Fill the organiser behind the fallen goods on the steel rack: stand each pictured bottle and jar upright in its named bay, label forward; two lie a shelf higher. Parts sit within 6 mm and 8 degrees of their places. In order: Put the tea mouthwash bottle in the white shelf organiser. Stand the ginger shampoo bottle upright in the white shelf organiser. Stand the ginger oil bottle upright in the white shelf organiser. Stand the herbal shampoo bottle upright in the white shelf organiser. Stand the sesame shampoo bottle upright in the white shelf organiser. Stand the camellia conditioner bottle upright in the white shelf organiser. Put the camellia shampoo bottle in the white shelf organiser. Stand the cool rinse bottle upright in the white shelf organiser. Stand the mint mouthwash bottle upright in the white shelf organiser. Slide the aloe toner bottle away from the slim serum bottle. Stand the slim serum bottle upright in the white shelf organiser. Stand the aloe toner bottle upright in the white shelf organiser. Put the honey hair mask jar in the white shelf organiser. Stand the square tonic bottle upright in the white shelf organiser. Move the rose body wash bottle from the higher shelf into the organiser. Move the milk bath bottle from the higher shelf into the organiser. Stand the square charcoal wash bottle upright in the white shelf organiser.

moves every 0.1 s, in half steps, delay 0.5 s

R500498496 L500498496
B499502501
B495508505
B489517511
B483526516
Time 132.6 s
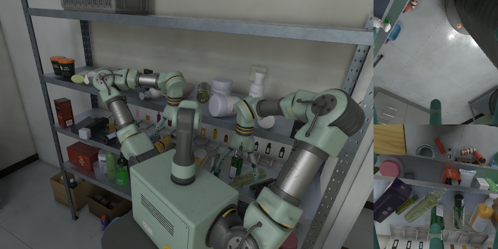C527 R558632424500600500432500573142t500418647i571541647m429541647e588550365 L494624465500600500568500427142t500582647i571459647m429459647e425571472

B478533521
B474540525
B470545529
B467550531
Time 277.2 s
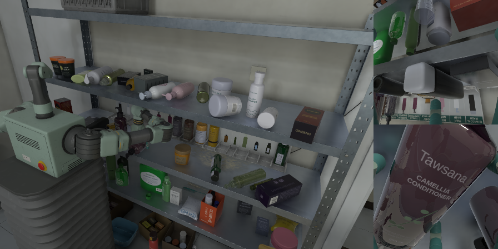C527 R433695560494600502407494536128t500428647i563536647m438536647e479639502 L307689572542585531414527544142t500582647i571459647m429459647e230651509

hold
hold
Rt500508500i493496500m507496500
Rt500512500i490494500m511494500
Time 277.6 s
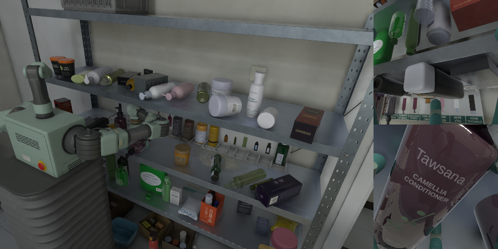C527 R433696560505600498407506535128t500428647i563536647m438536647e475636506 L307689572542585531414527544142t500582647i571459647m429459647e230651509

Ri490494500m510494500
Rt500507500i490494500m510494500
Rt500504500i490494500m511494500
Rt500492500i490494500m511494500
Ri490493500m510493500
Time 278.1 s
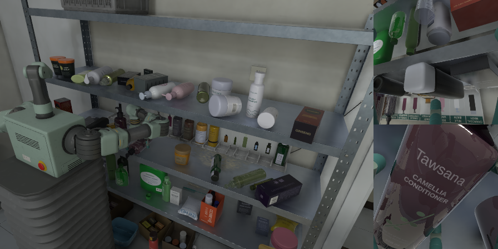C527 R433696560506600497407507535125t500429647i561535647m439535647e475635507 L307689572542585531414527544142t500582647i571459647m429459647e230651509

Ri490493500m510493500
Rt500499500i494496500m504496500
Rt500522500i485490498m515490498
Rt500536497i471482491m530482490
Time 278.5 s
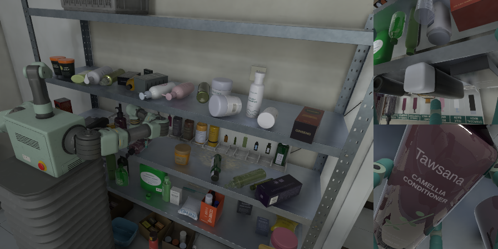C527 R433696560506600497407507535103t500439647i551530646m450530646e475635507 L307689572542585531414527544142t500582647i571459647m429459647e230651509

Rt500545493i461476483m540475482
hold
Ri474477486m525476486
Rt500537494i481478488m519477488
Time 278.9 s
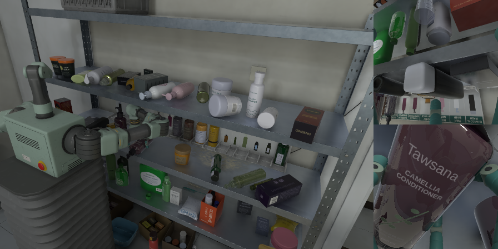C527 R433696560506600497407507535094t500431647i541525647m459525647e475635507 L307689572543585531414527544142t500582647i571459647m429459647e230651509

hold
hold
hold
R501488498
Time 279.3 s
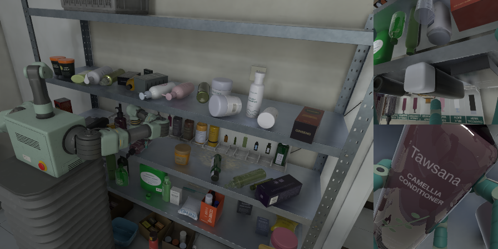C527 R434697559506600497407507535067t500440646i522524643m478524643e475636506 L307689572542585531414527544142t500582647i571459647m429459647e230651509

R501486498502500501500
R503480497503502503500
R506478496506506507500
R508476497509508510500
R507472499510510513500
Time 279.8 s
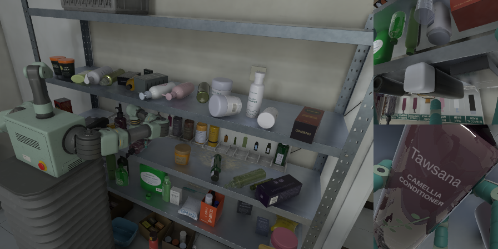C527 R433697560506600497407506535066t500441646i521524643m479524643e475636506 L307689572542585531414527544142t500582647i571459647m429459647e230651508

R507474499510510513500
R507474499508512512500
R505480498507510509500
R503484499506506507500
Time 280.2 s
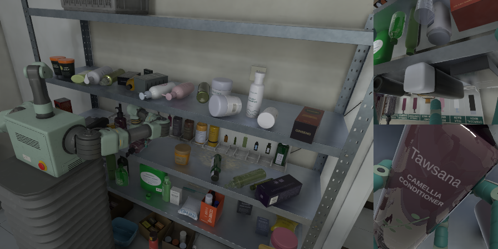C527 R434695560503600499407504536066t500441646i521524643m479524643e476635505 L307689572542585531414527544142t500582647i571459647m429459647e230651508

hold
hold
R502492496500500500500
hold
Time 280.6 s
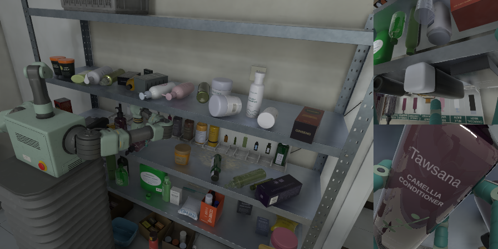C527 R435692560495600504410494542066t500441646i521524643m479524643e480636501 L307689572542585531414527544142t500582647i571459647m429459647e230651508

hold
hold
hold
R500490496504506502500
R502488496506512507500
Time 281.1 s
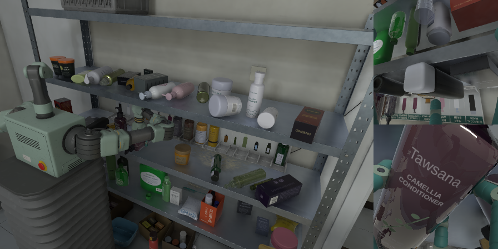C527 R435691561492599507411490544066t500441646i521524643m479524643e481636500 L307689572542585531414527544142t500582647i571459647m429459647e230651508

R504484495513524516500
R506482492518534525500e531536452
R505484483523542533500e539548434
R506484474524548536500e542550420
R506482459521550537500e544538410
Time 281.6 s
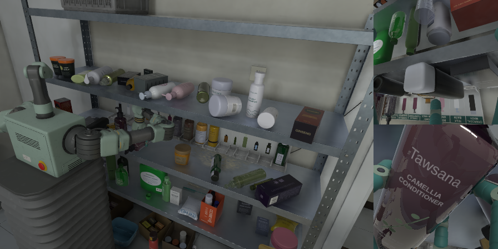C527 R435691561492599507411489545066t500441646i521524643m479524643e482636499 L307689572542585531414527544142t500582647i571459647m429459647e230651508

R502480444518550536500e543532403
R500478426510546532500e542516400
R499474413502544531500e539500401
R503466404492544529500
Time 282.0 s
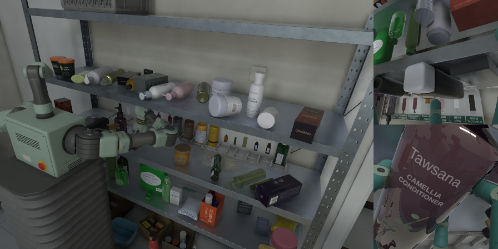C527 R435689560480596519424473559066t500441646i521524643m479524643e487642491 L307689572543585531414527544142t500582647i571459647m429459647e230651508

R507462399483544530500
R510454398474544530500
R513448397467546532500
R512444399462546534500
